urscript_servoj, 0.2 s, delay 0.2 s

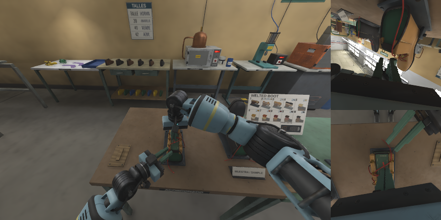R joints 93 8 -75 74 -104 98 -128, 515 -6 173, -5 3 -100, -20 98 4, 1. L joints 13 14 -28 122 -149 28 -19, 441 16 156, 73 -68 -9, 69 73 1, 16. Torso joints 478. Base. Camera 150 7 614, 80 6 -60, 7 -100 0
servoj([1.6164, 0.1442, -1.3131, 1.2939, -1.8066, 1.7095, -2.2427]) # right
rq_move(252) # right
servoj([0.2254, 0.2474, -0.4974, 2.1211, -2.5955, 0.4859, -0.3384]) # left
rq_move(218) # left
set_torso([0.478])
set_base([0.000, 0.000, 0.0000])

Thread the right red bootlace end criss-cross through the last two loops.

servoj([1.6285, 0.1886, -1.3701, 1.3268, -1.8229, 1.6545, -2.7328]) # right
rq_move(255) # right
servoj([0.2533, 0.1597, -0.5127, 2.0486, -2.6130, 0.4939, -0.3846]) # left
